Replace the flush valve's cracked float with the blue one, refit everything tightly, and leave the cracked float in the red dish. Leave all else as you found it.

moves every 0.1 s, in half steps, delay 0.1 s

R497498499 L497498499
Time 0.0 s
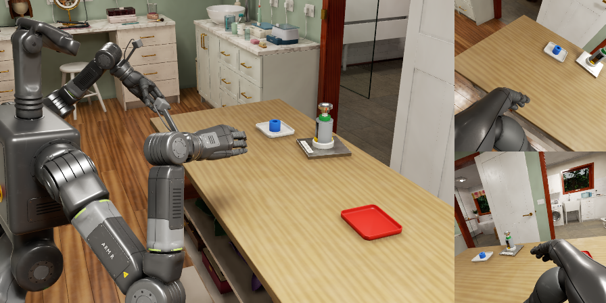C525 R490622521501558582594472518096t515488623i521606624m504606625r487607622l472604602e459671440 L438634631549565442460458419096t515512623i521394624m504394625r487393622l472396602e345642656

B501500498
B502500491
B504500482
B506500473
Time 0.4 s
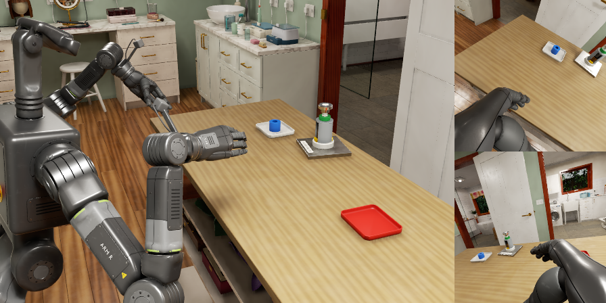C525 R490622519503558582595472517096t515488623i521606624m504606625r487607622l472604602e459671439 L440634630548565441458458419096t515512623i521394624m504394625r487393622l472396602e347642656

B508500466
B510501458
B512501450
B513500443
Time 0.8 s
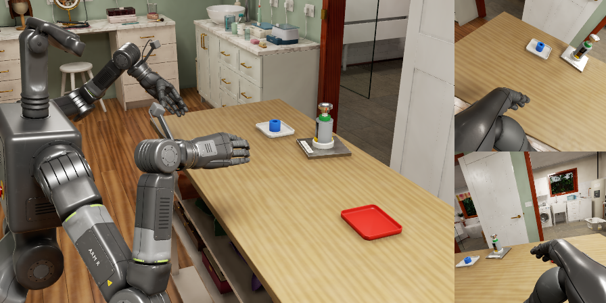C525 R492622507512558581596472506096t515488623i521606624m504606625r487607622l472604602e452671432 L455634623541565436450458425096t515512623i521394624m504394625r487393622l472396602e363642660

B514500437
B516500431
B517500428
B518500424
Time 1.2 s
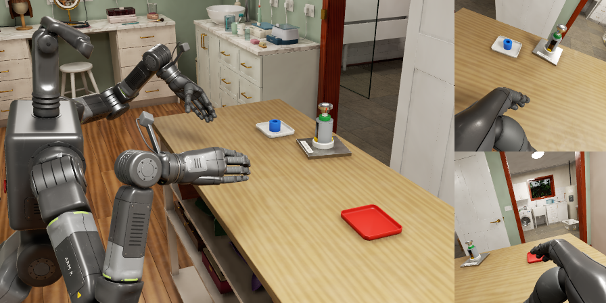C525 R491622487527558577595472487096t515488623i521606624m504606625r487607622l472604602e439671421 L478634608528565429436458436096t515512623i521394624m504394625r487393622l472396602e393642662

B518500422
R500498500 L500498500 B518500419
B519499418
B519499418
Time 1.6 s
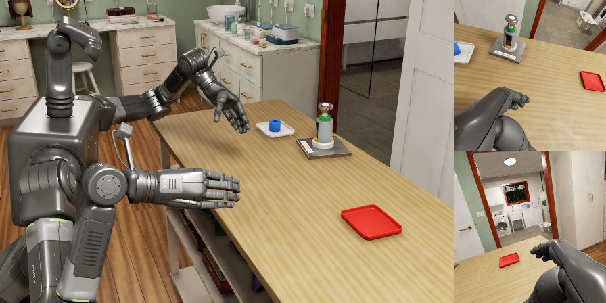C525 R487622465543558570590472467096t515488623i521606624m504606625r487607622l472604602e419671411 L499634587512565425424458451096t515512623i521394624m504394625r487393622l472396602e432642655

B519500418
B518500422
B518500424
B517500428
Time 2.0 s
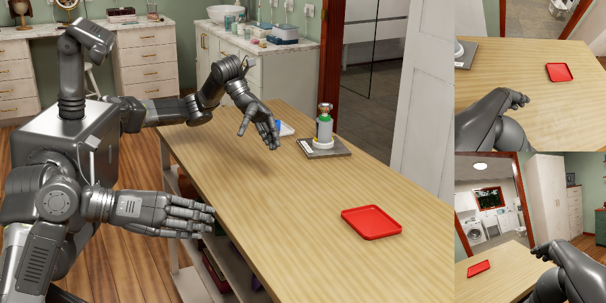C525 R476622442558558557580472446096t515488623i521606624m504606625r487607622l472604602e397671406 L518634556493565424414458471096t515512623i521394624m504394625r487393622l472396602e469642640

B515500432
B514500438
B513500444
B511500451
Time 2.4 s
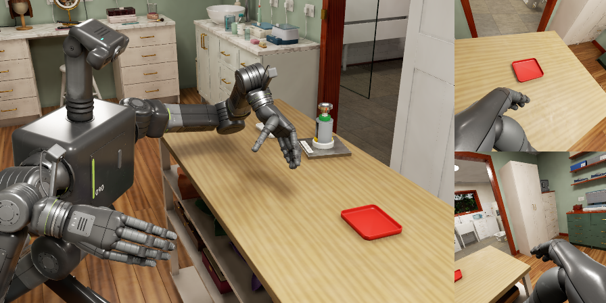C525 R461622423570558542565472430096t515488623i521606624m504606625r487607622l472604602e378671406 L528634525476565428410458491096t515512623i521394624m504394625r487393622l472396602e497642620

B509500458
B508501466
B506501475
B504500484
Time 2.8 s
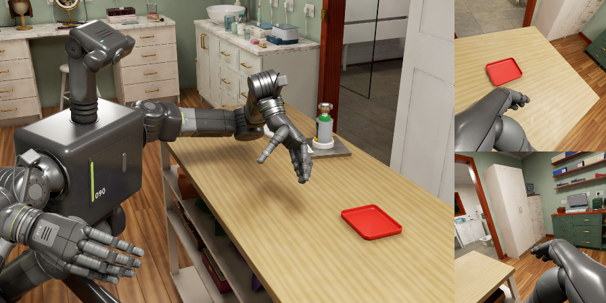C525 R451622415574558534557472422096t515488623i521606624m504606625r487607622l472604602e366671408 L530634508468565431409458502096t515512623i521394624m504394625r487393622l472396602e512642604

B502500492
hold
hold
hold
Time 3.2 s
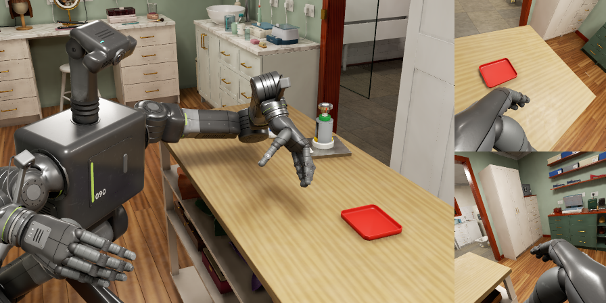C525 R450622413575558532555472421096t515488623i521606624m504606625r487607622l472604602e363671409 L530634505467565432410458504096t515512623i521394624m504394625r487393622l472396602e515642600

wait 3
Lr500504501
Li501500500m501500500r500524499l501512505
Li502500500m502500500r501558481l505543504
Lr502560455l507563481
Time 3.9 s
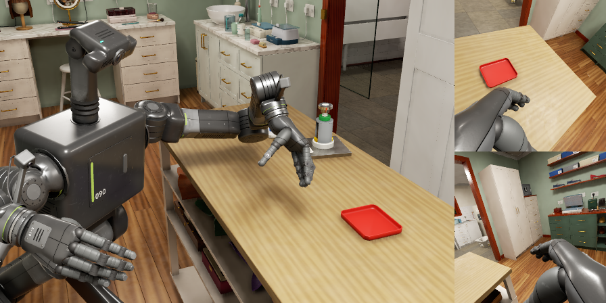C525 R450622414575558532555472421096t515488623i521606624m504606625r487607622l472604602e363671409 L530634505467565432410458504096t515512623i521394624m504394625r487400622l472398603e515642601

Li502500500r502539451l505551456
Lr502512466l503524457
Lr501501488
Ll500499491
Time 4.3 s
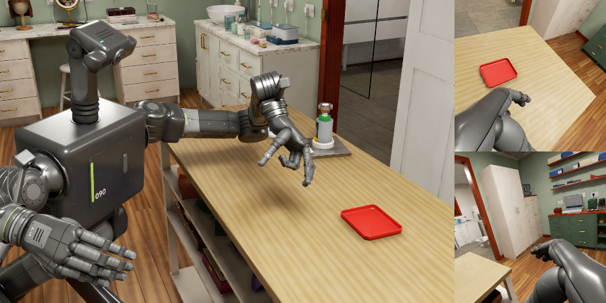C525 R450622414575558532555472421096t515488623i521606624m504606625r487607622l472604602e363671409 L530634505467565432410458504096t515512623i524395624m506394625r489460573l478463569e515642601

L500498504t500497501i500507501m500504500r500500495l500499496
L505496518504498500500t500491501i500512501m500509500
L512492537506496498500t500489501i500514501m500512500
L521486563511494498500t500488500i500512500m500512500
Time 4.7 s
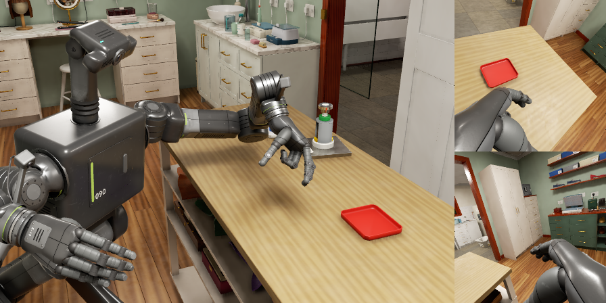C525 R450622413575558532555472421096t515488623i521606624m504606625r487607622l472604602e363671409 L531634507467566432409458503094t515509624i524402626m506398625r490460567l478461560e515641601

L526484583515492498500t500489500i500504500m500511500
L532482596518490495500t500495500i500503500m500505500
L532482598518490495500t500497500m501500500
L534480599519488497500t500489500i500506500m500504500r500499499l501500498
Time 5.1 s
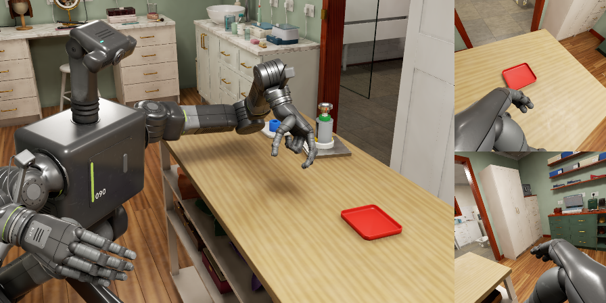C525 R450622414575558532555472421096t515488623i521606624m504606625r487607622l472604602e363671409 L536632522472573438409460494069t515495624i524411626m506411625r490460566l478461560e511637610

L533480597521488496500t500498500i500501500m500502500r500499500l501500500
L533482597521490496500m500502500e471464544
L533482600521490496500r500500501e470466543
L532482598518490495500e474474533
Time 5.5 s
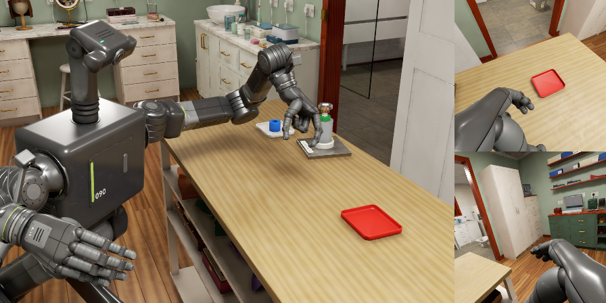C525 R450622414575558532555472421096t515488623i521606624m504606625r487607622l472604602e363671409 L543628541478581445409464482061t515490624i524415626m506413625r490460566l479461559e506631619

L533482597518490495500e478482526
L535482596519488497500e482482521
L535482596521488496500e485486517
L533482597521488496500
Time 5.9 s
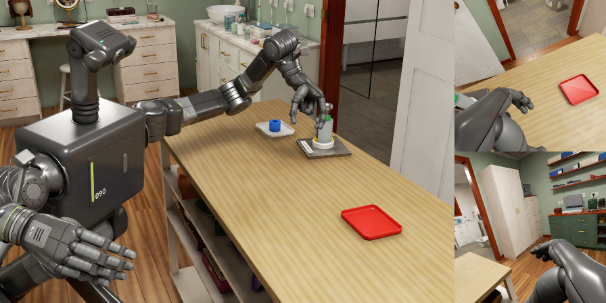C525 R450622414575558532555472421096t515488623i521606624m504606625r487607622l472604602e363671409 L552625565485589457410470470065t515493624i524413626m506413625r490460566l479461560e501626626

L533482597520490494500
L534482595518490495500
L535482596519488497500
L535484596521488496500
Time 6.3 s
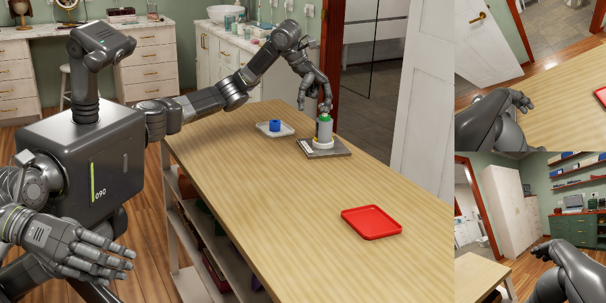C525 R450622414575558532555472421096t515488623i521606624m504606625r487607622l472604602e363671409 L560622586491595469412478459065t515493624i524413626m506413625r490460566l479461560e499624628

L534484595520490494500
L534482595520490494500
L535482596520488494500
L535482596521488496500
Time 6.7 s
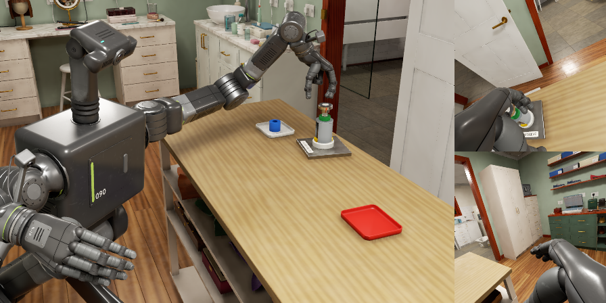C525 R450622414575558532555472421096t515488623i521606624m504606625r487607622l472604602e363671409 L567619607495598482415486450065t515493624i524413626m506413625r490460566l479461560e498622628

L534486595521490496500
L533494586520490494500
L529506572516492495500
L518520543510494496500
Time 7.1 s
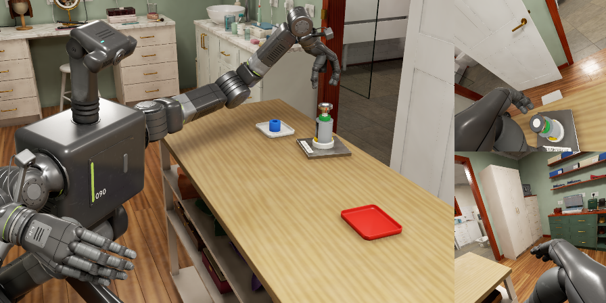C525 R450622414575558532555472421096t515488623i521606624m504606625r487607622l472604602e363671409 L575616627498600495419496442065t515493624i524413626m506413625r490460566l479461560e500621627

L506526517506498498500
L501516502
hold
hold
